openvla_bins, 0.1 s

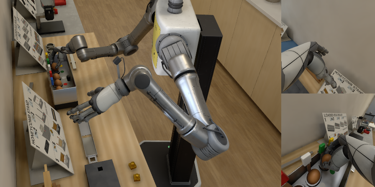R -500 -169 1870, -42 82 40, -65 -58 50, 29, tips 15 28 134, 26 70 135, 6 75 135, -11 46 60. L -210 34 1133, -79 18 59, 37 -62 69, 104, tips 9 10 133, 25 -112 135, 6 -113 135, -11 -113 131. Base. Camera 1267, 6 -76 -65

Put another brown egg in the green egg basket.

127 131 131 128 128 128 35 128 128 128 128 128 128 128 128 128 128 128 128 128 128 128 128 128 128 255 128 128 128 128 128 128 128 128 128 128 128 128 128 128 128
